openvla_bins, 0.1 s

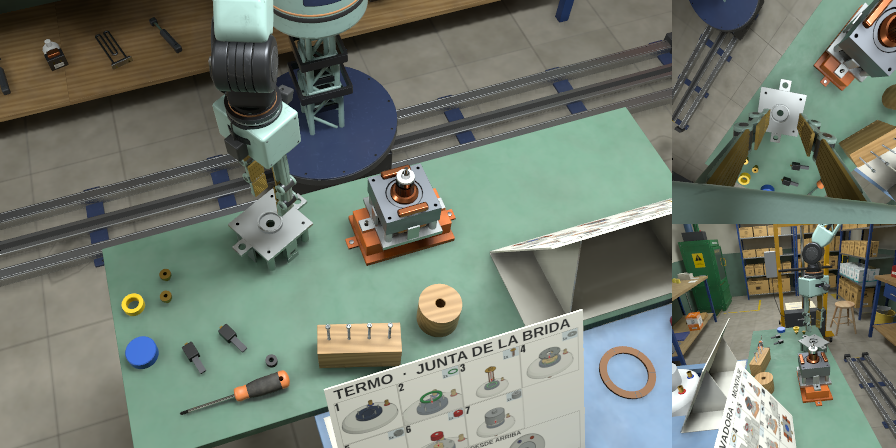R -120 -57 1357, 4 53 85, 74 56 -38, 56. Base. Camera 1286, -3 -53 -85

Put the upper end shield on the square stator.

125 129 129 130 129 131 82 128 128 128
